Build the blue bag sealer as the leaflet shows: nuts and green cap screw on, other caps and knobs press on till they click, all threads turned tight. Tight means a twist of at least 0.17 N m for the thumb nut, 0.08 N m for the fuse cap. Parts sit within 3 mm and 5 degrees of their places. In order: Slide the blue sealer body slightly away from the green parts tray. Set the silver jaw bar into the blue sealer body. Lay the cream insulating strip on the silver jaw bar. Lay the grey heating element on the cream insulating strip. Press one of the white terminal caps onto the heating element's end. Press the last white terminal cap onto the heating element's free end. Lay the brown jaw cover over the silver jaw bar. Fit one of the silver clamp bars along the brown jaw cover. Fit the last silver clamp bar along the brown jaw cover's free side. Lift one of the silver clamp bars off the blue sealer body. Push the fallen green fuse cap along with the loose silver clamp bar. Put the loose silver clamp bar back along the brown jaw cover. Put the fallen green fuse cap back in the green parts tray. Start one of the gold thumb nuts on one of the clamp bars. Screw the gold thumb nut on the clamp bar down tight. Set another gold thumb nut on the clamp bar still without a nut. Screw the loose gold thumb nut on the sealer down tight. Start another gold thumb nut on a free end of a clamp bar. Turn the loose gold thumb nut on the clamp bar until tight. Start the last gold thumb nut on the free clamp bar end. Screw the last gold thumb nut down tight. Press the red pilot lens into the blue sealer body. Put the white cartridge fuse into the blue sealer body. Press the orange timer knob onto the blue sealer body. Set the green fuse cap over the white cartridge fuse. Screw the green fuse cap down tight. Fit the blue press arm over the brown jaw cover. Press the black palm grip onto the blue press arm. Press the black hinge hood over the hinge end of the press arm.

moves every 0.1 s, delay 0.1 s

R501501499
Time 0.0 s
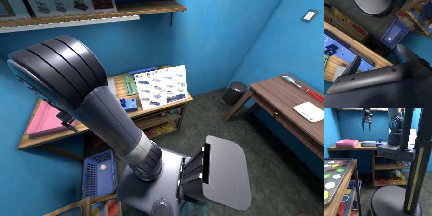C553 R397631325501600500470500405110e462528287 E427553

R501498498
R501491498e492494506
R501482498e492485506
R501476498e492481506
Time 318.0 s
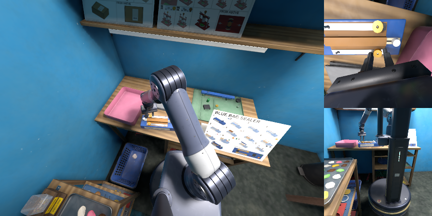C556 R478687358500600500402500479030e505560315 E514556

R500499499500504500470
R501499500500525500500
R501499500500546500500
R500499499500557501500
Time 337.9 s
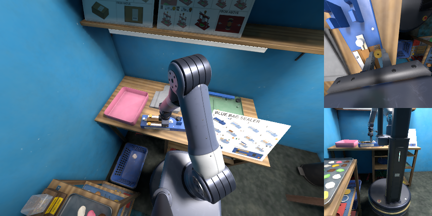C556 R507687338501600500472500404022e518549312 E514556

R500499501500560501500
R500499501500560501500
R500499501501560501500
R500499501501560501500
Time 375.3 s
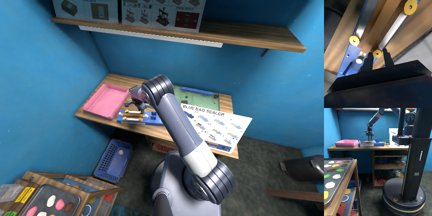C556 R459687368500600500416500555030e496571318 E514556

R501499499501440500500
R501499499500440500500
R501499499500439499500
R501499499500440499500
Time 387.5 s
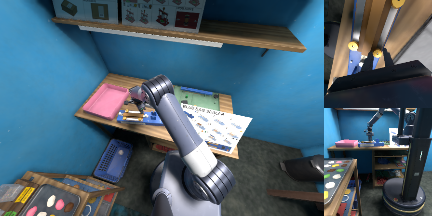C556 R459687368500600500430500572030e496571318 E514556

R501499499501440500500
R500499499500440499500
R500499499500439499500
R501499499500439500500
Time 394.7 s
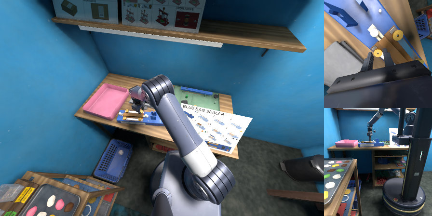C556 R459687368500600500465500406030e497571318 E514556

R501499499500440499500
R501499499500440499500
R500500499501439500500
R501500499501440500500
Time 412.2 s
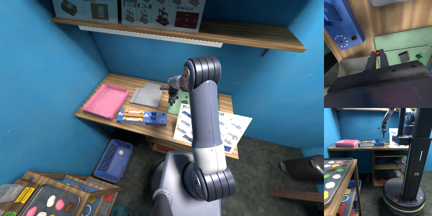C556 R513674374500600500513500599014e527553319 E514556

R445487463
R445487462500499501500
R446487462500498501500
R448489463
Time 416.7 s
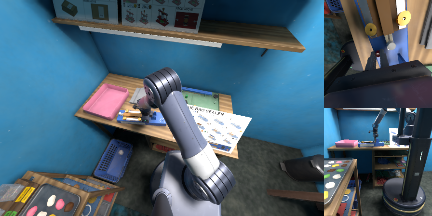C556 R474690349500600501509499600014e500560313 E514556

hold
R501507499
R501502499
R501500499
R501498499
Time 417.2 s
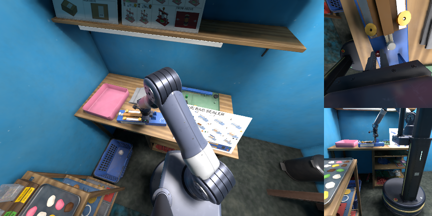C556 R474690348500600500509500600014e501559312 E514556

hold
hold
R501497499500500500510
hold
R501498499
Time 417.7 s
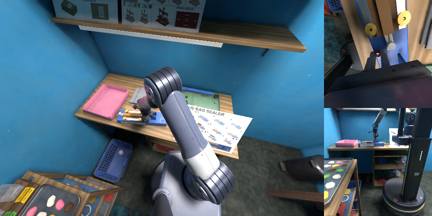C556 R474689348500600500509500600024e501559312 E514556

hold
R501493499
R501479499
R503464501
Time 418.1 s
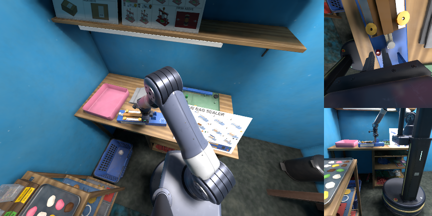C556 R474685348500600500509500600024e502556310 E514556

R506454503500499500500
R520461511500497499500
R539481524500496499500
R552498534499496499500
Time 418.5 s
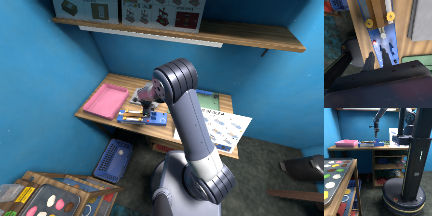C556 R483671354501600500505500600024e511548307 E514556

R556504538500496499500
R557506538500495498500
R557507537500495498500
R557507536501496498500
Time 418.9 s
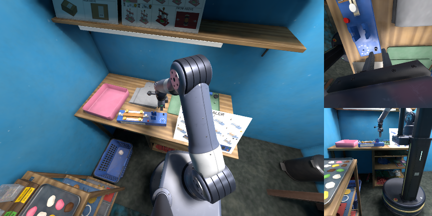C556 R507673370502600499498501600024e523552316 E514556

R558507535501496498500
R558506532501495498500
R561506530500495499500
R562506526500496499500
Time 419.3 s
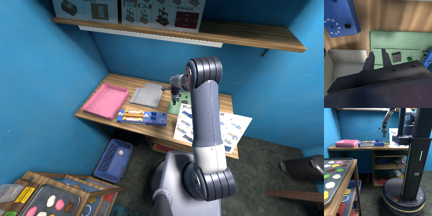C556 R532676384504600500491501600024e536558324 E514556

R563506523501496498500
R564506519501495498500
R565506515501495498500
R566506512501496498500
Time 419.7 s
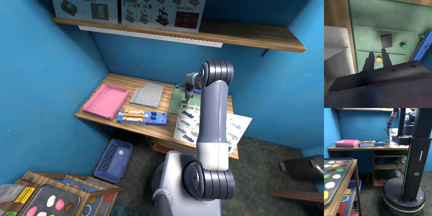C556 R559679393506600501484500599024e550564329 E514556

R567505510501496498500
R566505508500496499500
R566506508500496499500
R565506508501496498500
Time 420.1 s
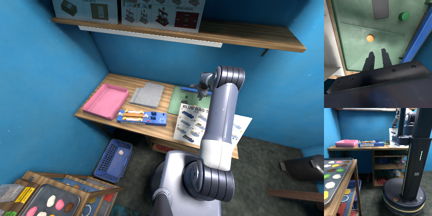C556 R588682397507600501478500598024e565572331 E514556

R563506507501495498500
R557505506501496498500
R550504506501497499500
R542504505500497499500
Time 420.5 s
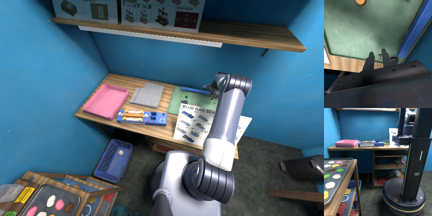C556 R612685400509600503473500596024e578583332 E514556

R535505504500498499500
R525507503501498499500
R514509501
R507507500
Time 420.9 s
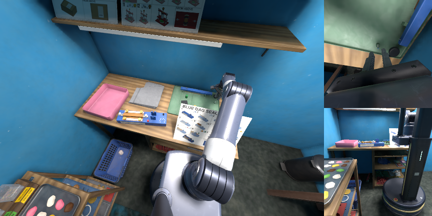C556 R624688402509600503470500595024e584592332 E514556

R502503499500500499500
hold
hold
hold
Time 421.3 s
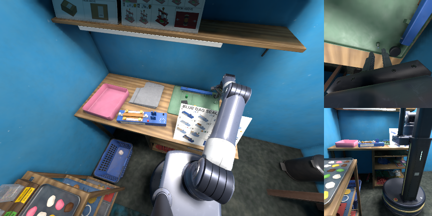C556 R624689402510599503470500595024e584593332 E514556

hold
hold
R499499500
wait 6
R500509499498500506497
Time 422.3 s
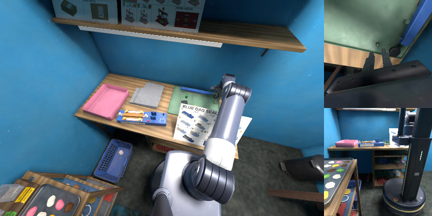C556 R624689402510599503470500595024e584593332 E514556

R500519499497500510500
R500524498498500508500
R500521499
R500515499
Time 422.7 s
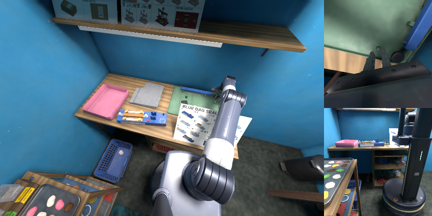C556 R624698402500600500470500595021e587607333 E514556

R500511499
hold
R500501499
hold
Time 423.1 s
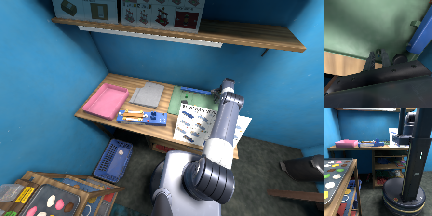C556 R624701402500600500470500595021e587610333 E514556

hold
R500499499500500500496
hold
R500499499500500500496
hold
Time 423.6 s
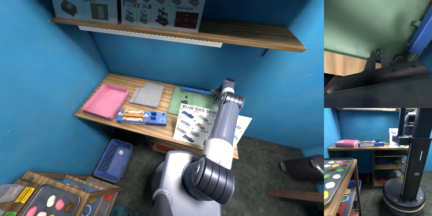C556 R624701402500600500470500595013e587610333 E514556

R499499499500500500497
hold
R500499500500500500497
hold
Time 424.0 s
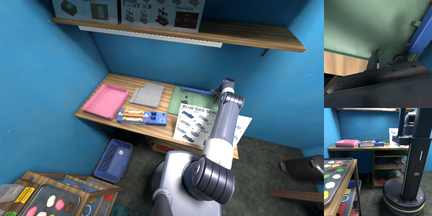C556 R624701402500600500470500595006e587610333 E514556

hold
hold
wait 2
R498486498500499500500
R493474498500498500500
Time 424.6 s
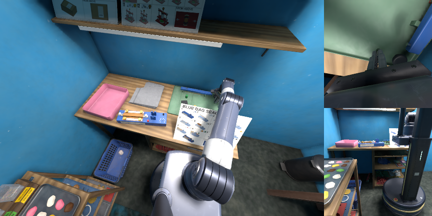C556 R624701402500600500470500595006e587608333 E514556

R475475496500496500500
R455486493500493500500
R441490492500491500500
R436491491500491500500
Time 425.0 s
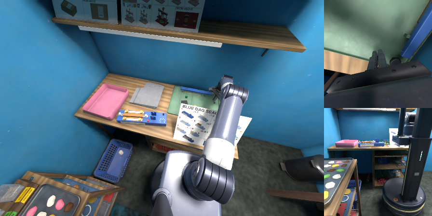C556 R611692400500600500462500593006e578589333 E514556

R434492490500491500500
R433492490500491501500
R434492490500491501500
R435492490500490500500
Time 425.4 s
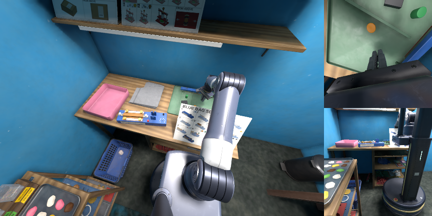C556 R582689396500600500450500587006e563575333 E514556

R434492489500490500500
R434491488499491501500
R435491484499491501500
R437492481500490501500
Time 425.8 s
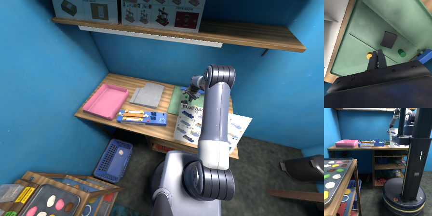C556 R554685392500600500438500578006e548567331 E514556

R439492476500490500500
R441491471500491500500
R445491467500491501500
R451492465500491501500
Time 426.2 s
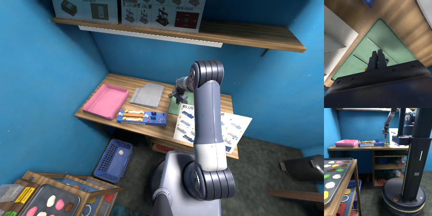C556 R528682381501600500427500569006e533559325 E514556

R459494466500493501500
R465495468499494500500
R471496473499494500500
R477498479500495501500
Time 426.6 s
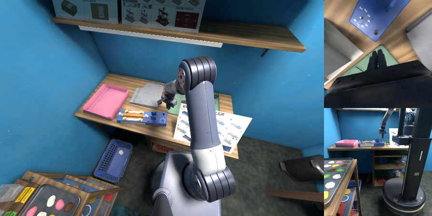C556 R510680368501600500420501560006e524553318 E514556

R486503486
R493507492500499500500
R497505496
hold
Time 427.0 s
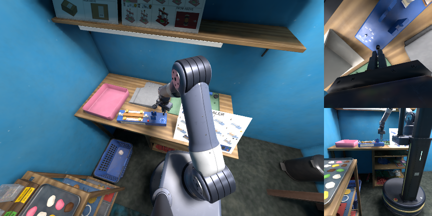C556 R504681362500600500418500557006e521553317 E514556

hold
hold
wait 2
R502500500
hold
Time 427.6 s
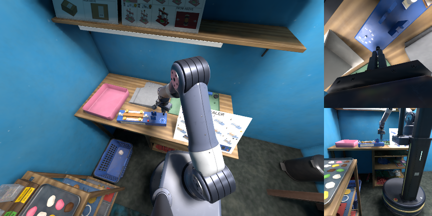C556 R504682362500600500418500557006e521553317 E514556

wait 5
R500500498
R499502497
R500503497
R501503498
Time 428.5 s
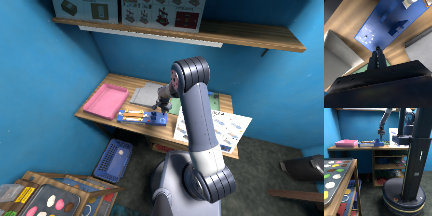C556 R504683362500600500418500557006e520554318 E514556

R501503499
R501503499
R501502500
hold
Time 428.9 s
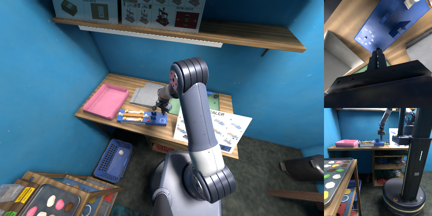C556 R504684362500600500418500557006e520555318 E514556

hold
hold
R500504499
R500509499
R501507499
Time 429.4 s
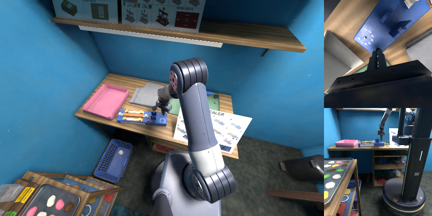C556 R504686362500600500418500557006e520556319 E514556

hold
hold
R501500499500500500536
hold
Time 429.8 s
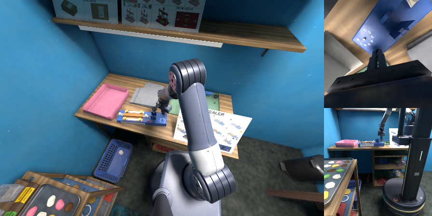C556 R504687362500600500418500557006e520557320 E514556

hold
hold
hold
hold
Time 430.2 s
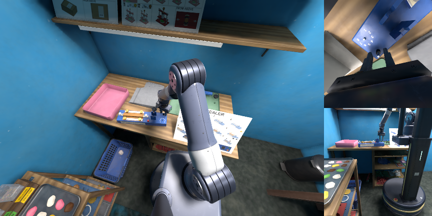C556 R504687362500600500418500557041e520557320 E514556

R505495502500503500500
R512489507500508500500
R523489515500516501500
R536497523500524501500
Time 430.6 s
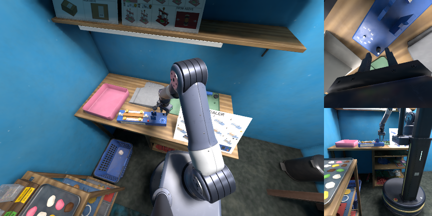C556 R508684364500600500423500564042e524555320 E514556

R548503529500531500500
R555505533500536500500
R559505532500538500500
R561505527501537500500
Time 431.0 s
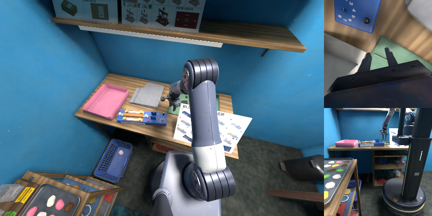C556 R528686377499600499462500592042e537561327 E514556

R563504522501537499500
R563504516500536499500
R558504512500533500500
R552505508500529500500
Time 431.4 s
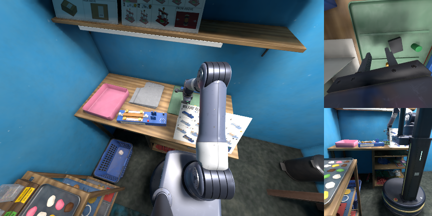C556 R555688386500600500515501599042e552567330 E514556

R544504506501525499500
R536505504501520499500
R526506503501515500500
R516508502500509500500
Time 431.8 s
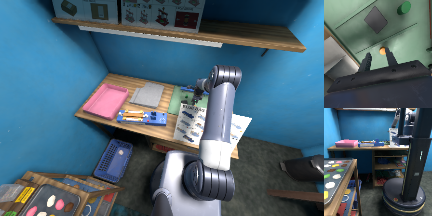C556 R572690389500600500548500588042e561571332 E514556

R508506501500504500500
hold
hold
hold
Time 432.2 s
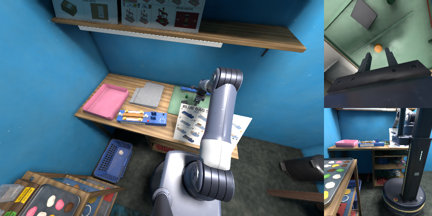C556 R575693389500600500553500584042e562573332 E514556

hold
hold
hold
R499499499
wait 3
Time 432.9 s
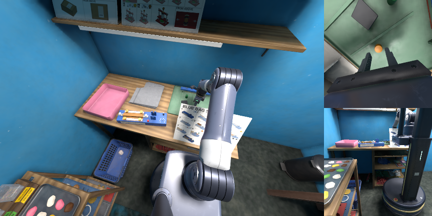C556 R575693389500600500553500585042e562573332 E514556

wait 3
R501508499
R502517499
R502520499
R501518498
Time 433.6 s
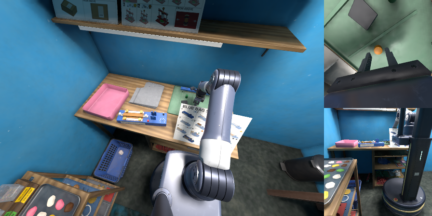C556 R575699389500600500553500585042e563577334 E514556

R500513498
R500509499
R500504500
hold
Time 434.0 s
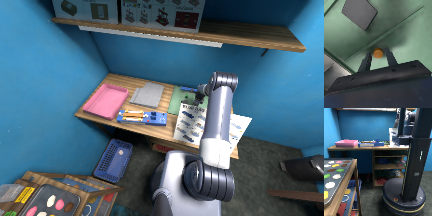C556 R575703389500600500553500585042e563580335 E514556

R500499499
hold
R500499499500500500460
hold
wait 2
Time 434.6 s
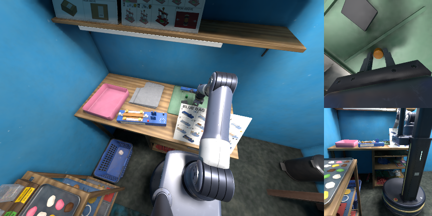C556 R575703389500600500553500585028e563580335 E514556

hold
hold
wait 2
R497486499
R489474499
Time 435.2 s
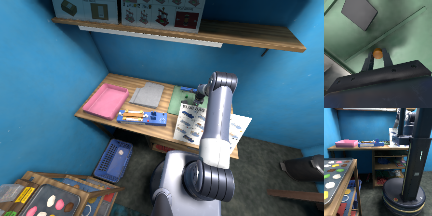C556 R575701389500600500553500585027e562578335 E514556

R471473500500501500500
R453481500
R440485498500501500500
R435485494
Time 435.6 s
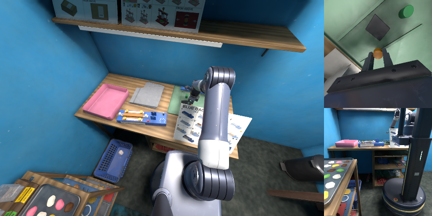C556 R557692389500600500554500584027e551570333 E514556

R435485484500501500500
R438486474
R444486464500501501500
R448486457500501501500
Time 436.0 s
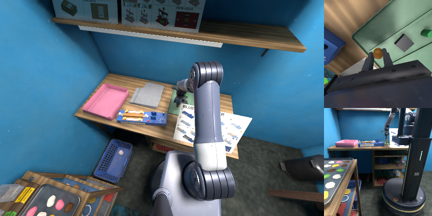C556 R530686379501600500556499583027e536561327 E514556

R454486453
R458488452
R464490455499501501500
R469493460
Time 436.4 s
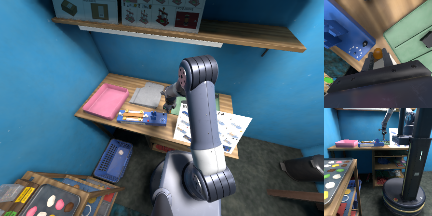C556 R511681360500600500556500583027e525551316 E514556

R475498468500501500500
R480503475500501500500
R488508484
R495511493
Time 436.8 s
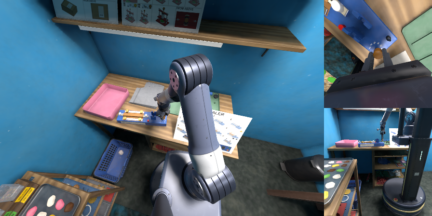C556 R502682350500600500557499582027e518549312 E514556

R500508497
hold
hold
hold
